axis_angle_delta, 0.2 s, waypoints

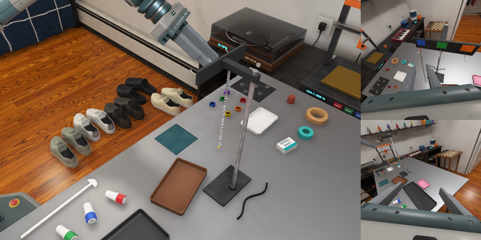R 643 -74 270, 62 66 -43, 60 -75 -28, 128. L 721 567 366, 76 20 -62, 25 -97 0, 34. Camera 1073 -98 838, -41 61 -68, 83 56 1

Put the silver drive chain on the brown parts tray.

right position: 0.0 0.0 0.0; rotation: 0.47 -0.70 0.54 0.1
left position: 1.3 -0.3 0.5; rotation: -0.52 0.79 -0.33 0.7
